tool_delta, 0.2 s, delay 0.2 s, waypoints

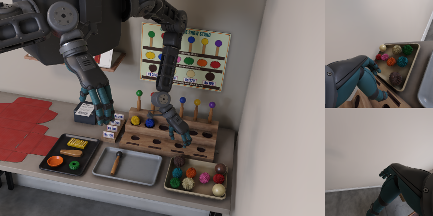R -132 503 791, 0 100 0, 68 0 -73, 96, tips 15 -12 123, 21 106 124, 4 106 125, -13 107 122. L 148 1046 1392, 14 98 17, -78 0 63, 58, tips 15 -10 124, 23 -83 126, 6 -83 125, -10 -40 66. Base. Camera 1170, 4 53 85, 100 -7 0

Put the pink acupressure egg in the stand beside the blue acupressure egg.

R500499499 L513440505504501521501t500500500i500500500m499500500r500500499 B500500500
